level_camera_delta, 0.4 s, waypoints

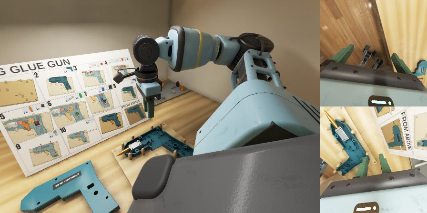R -40 280 391, 0 100 0, -40 0 92, 32. L -356 201 -229, 0 100 0, -8 0 100, 110. Base. Head -70 34. Camera 368, 0 55 83, 100 0 0

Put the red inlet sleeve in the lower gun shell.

R533496641501547500500 L500500499 B500500500
